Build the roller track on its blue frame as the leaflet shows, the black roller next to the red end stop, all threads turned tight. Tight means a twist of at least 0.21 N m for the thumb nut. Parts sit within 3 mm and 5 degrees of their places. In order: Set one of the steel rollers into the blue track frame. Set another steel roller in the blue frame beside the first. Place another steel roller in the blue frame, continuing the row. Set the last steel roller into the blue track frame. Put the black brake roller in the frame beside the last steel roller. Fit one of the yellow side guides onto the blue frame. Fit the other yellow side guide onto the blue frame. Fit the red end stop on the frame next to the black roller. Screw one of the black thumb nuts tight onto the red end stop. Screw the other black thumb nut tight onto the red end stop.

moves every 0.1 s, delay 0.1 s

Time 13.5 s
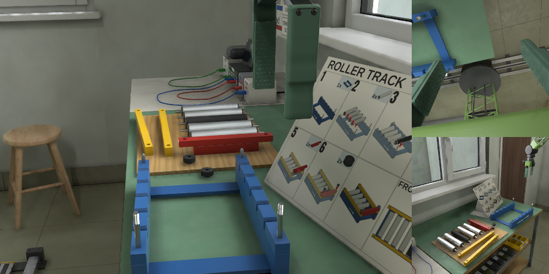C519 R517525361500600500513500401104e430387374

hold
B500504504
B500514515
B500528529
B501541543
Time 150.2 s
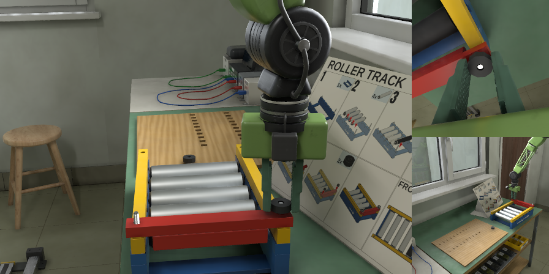C519 R526580404500600500596500474028e466419391

R499500500500542500500
R499500500500542500500
R499500500500541500500
R499500500500541500500
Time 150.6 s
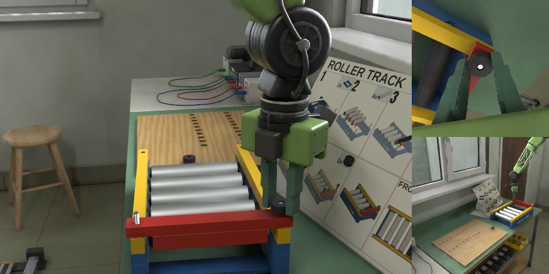C519 R526580404500600500563500423028e466419391

R500500500500542500500
R500500500500542500500
R500500500500541500500
R499500500500541500500
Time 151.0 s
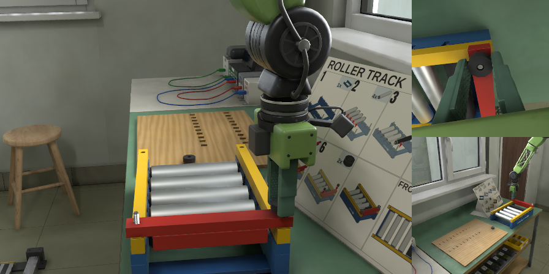C519 R526580404500600500507500400028e466419391

R499500500500541500500
R499500500500542500500
R499500500500542500500
R499500500500541500500
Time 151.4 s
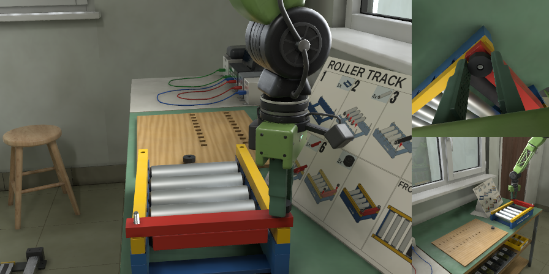C519 R526580404500600500449500414028e466419391

R499500500500541500500
R499500500500542500500
R499500500500542500500
R499500500500541500500
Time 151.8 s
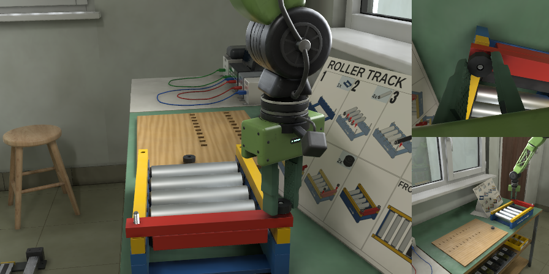C519 R526580404500600500409500459028e466419391

R499500500500541500500
R499500500500541500500
R499500500500542500500
R499500500500542500500
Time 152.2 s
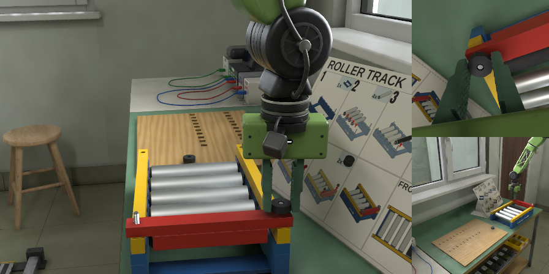C519 R526580404500600500402500519028e466419391

R499500500500541500500
R499500500500541500500
R499500500500542500500
R499500500500540500511
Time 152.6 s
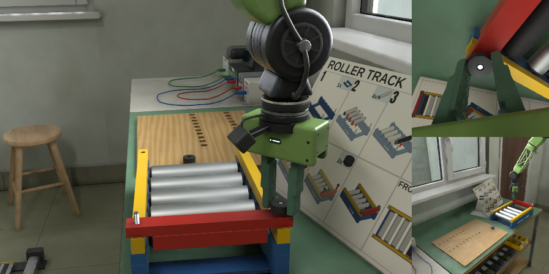C519 R526580404500600500431500572028e466419391

R499500500500526500500
hold
hold
R500500500500498500500
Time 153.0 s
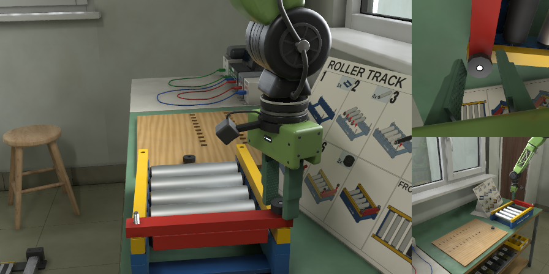C519 R526580404500600500456499590040e466419391

R500500500500485500500
R500500500500468500500
R500500500500459500500
R500500500500458500500
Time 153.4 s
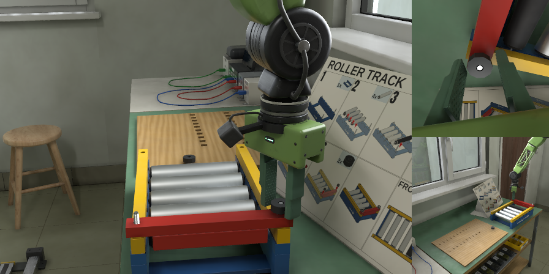C519 R526580404500600500431500572040e466419391

R500500499500458500500
R500500499500458500500
R500500500500458500500
R500501501500459500500
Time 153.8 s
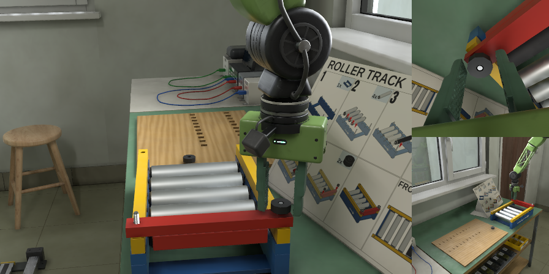C519 R526580404500600500402500518040e466419391

R500501500500459500500
R500500500500458500500
R500499500500458500500
R500500500500458500500
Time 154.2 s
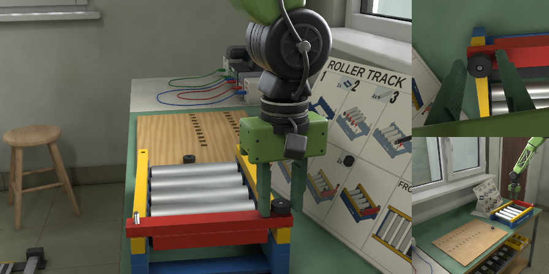C519 R526580404500600500409500458040e466419391

R500500500500458500500
R500500500500458500500
R500500500500458500500
R500501500500458500500
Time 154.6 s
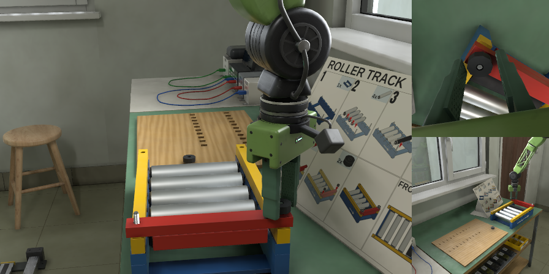C519 R526580404500600500451500413040e466419391

R500500500500458500500
R500500500500458500500
R500500500500458500500
R500500500500458500500
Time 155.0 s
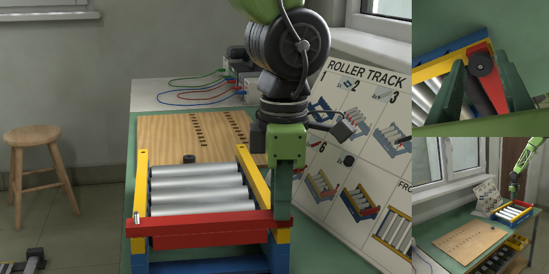C519 R526580404500600500511500401040e466419391

R500500500500458500500
R500500500500459500500
R500500500500459500500
R500500500500458500500
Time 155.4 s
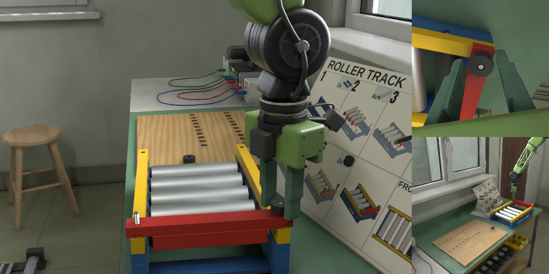C519 R526580404500600500566500425040e466419391

R500500500500458500500
R501500500500460500500
R500500500500474500500
R500500500500490500500
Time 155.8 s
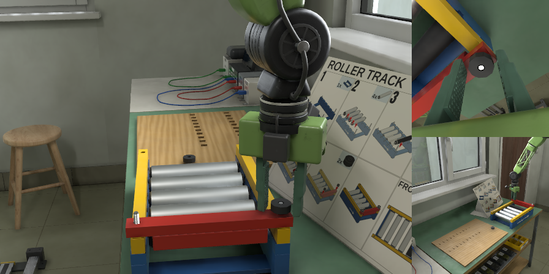C519 R526580404500600500597500474040e466419391

R500500500500498500500
hold
hold
R500500500500500500461
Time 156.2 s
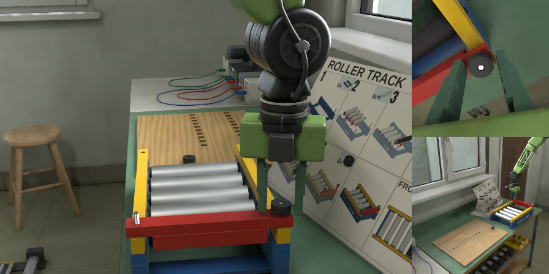C519 R526580404500600500598500478040e466419391

hold
hold
hold
hold
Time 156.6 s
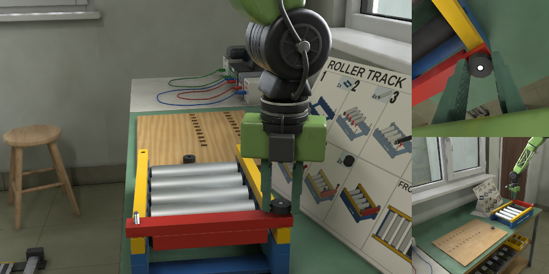C519 R526580404500600500598500479029e466419391

hold
R499500500500502500500
R499500500500516500500
R499500500500531500500
R499500500500539500500
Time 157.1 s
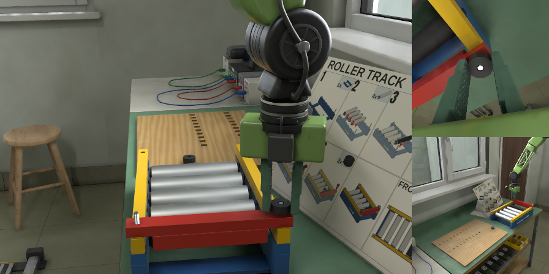C519 R526580404500600500593500464029e466419391

R499500500500542500500
R500500500500542500500
R500500500500542500500
R500500500500542500500
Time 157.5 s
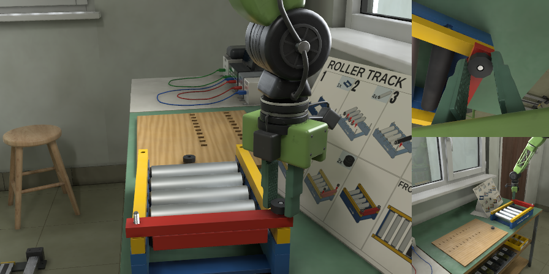C519 R526580404500600500556500417029e466419391

R500500500500541500500
R500500500500541500500
R500500500500541500500
R500500500500541500500
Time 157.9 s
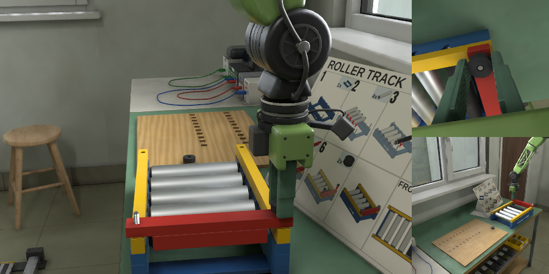C519 R526580404500600500499500400029e466419391

R500500500500542500500
R500500500500542500500
R500500500500541500500
R500500500500541500500
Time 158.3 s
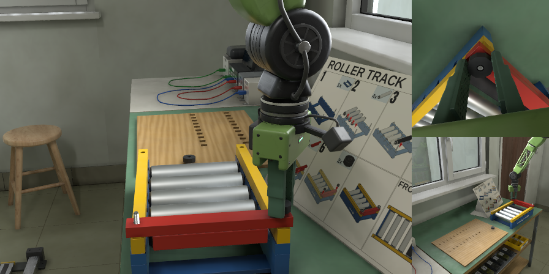C519 R526580404500600500441500419029e466419391

R500500500500541500500
R500500500500541500500
R500500500500542500500
R500500500500542500500
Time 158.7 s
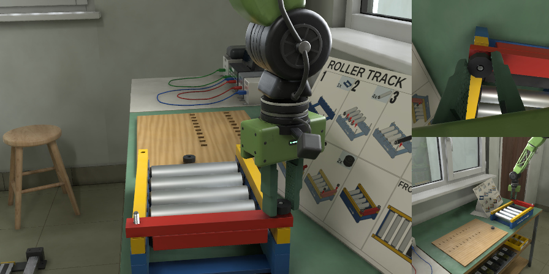C519 R526580404500600500406500466029e466419391

R500500500500542500500
R500500500500538500500
R500500500500524500500
hold
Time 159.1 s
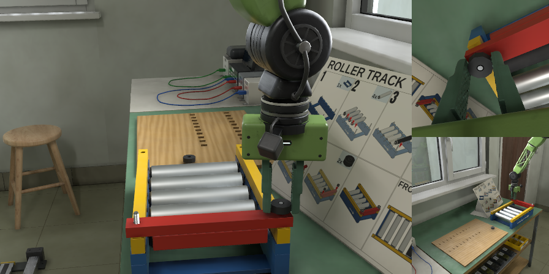C519 R526580404500600500402500520029e466419391

hold
R500500500500501500513
hold
hold
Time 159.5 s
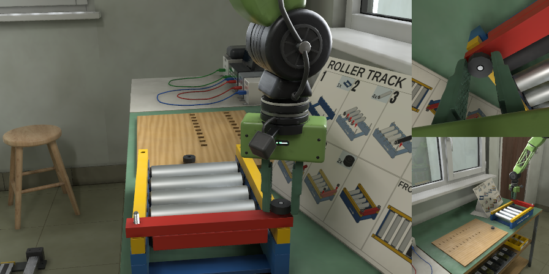C519 R526580404500600500403500524034e466419391

R500500500500501500500
hold
R499493502500499500500
R498483504500496500500
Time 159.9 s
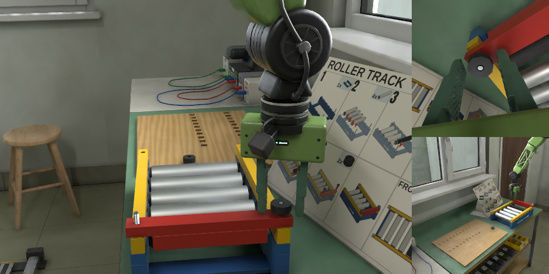C519 R526580404500600500403500524042e466419391

R494479516500487500500
R489485532500475500500
R486492543500467500500
R485496545500464500500
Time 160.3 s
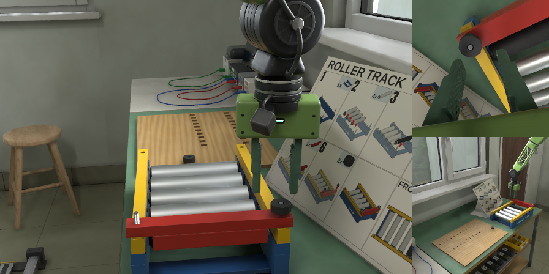C519 R523573414500600500400500499042e460414398

R485498545500463501500
R484499546500464501500
R484499545500464500500
R485500545500464500500
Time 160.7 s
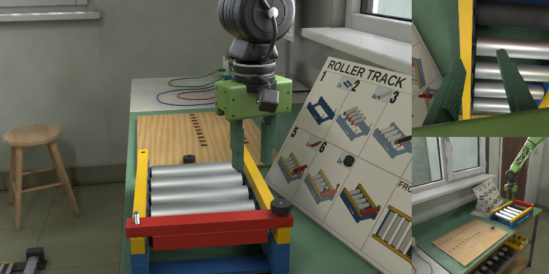C519 R516572433500600499415499448042e455414411

R485500545501464500500
R485500545501464500500
R485500544500464500500
R485501545500464500500
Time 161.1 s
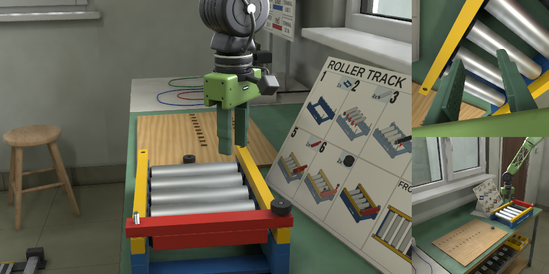C519 R510572452500600500454500411042e450415423

R485501545500464500500
R484499545500464500500
R484499545500464500500
R485500545500464501500
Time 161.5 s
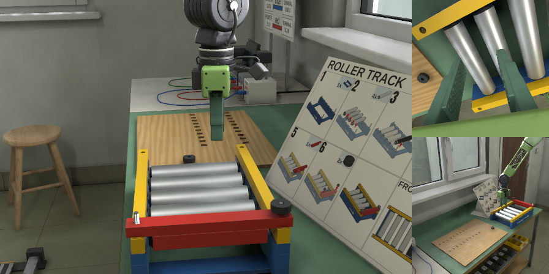C519 R503572471500600499506499400042e445417435

R485501545501464501500
R485503545501464500500
R485506545500465500500
R485509545500465500500
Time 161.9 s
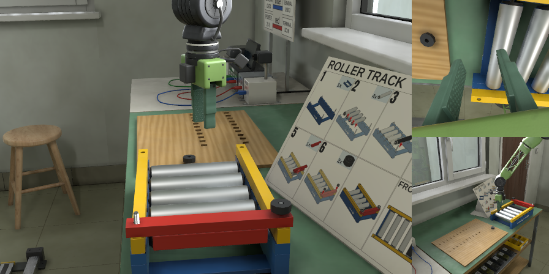C519 R497573490500600500556500417042e440420447

R485516545500465500500
R485524543501465500500
R488533534501472500500
R493537521500483500500
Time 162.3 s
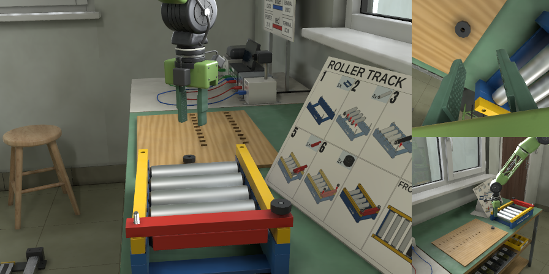C519 R491581509500600500589500455042e438430460

R497532510500492500500
R499525504
R500514500
hold
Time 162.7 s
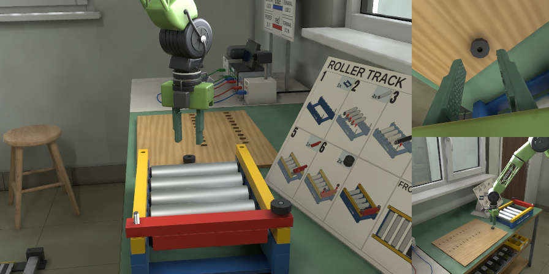C519 R489594513500600499594500465042e441438465

hold
hold
R500501500
R500507500
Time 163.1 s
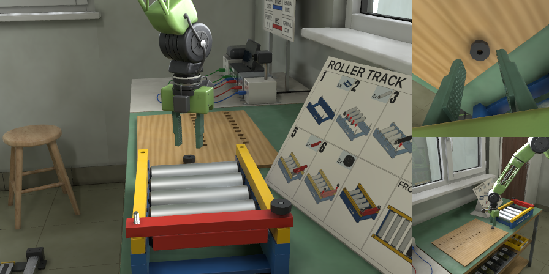C519 R490594513500600500594500465042e441438465

R500513500
R500519500
R499520500
R500517500
